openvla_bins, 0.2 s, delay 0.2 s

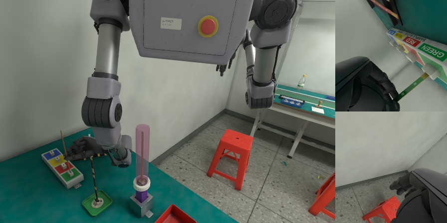R 298 -225 1020, -8 89 44, 13 -43 89, 96, tips 15 -12 123, 26 105 124, 5 106 125, -16 106 122, -40 102 103. L -403 186 734, -69 28 -67, 73 26 -64, 3, tips 15 -39 124, 21 -57 125, 5 -56 125, -12 -43 56, -28 -40 51. Base. Camera 643, 8 -89 -44

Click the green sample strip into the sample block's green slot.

128 128 128 128 128 128 255 128 128 128 128 128 128 128 128 128 128 128 128 128 128 128 128 131 130 128 128 128 0 128 128 128 128 128 128 128 128 128 128 128 128 128 128 128 128 128 128
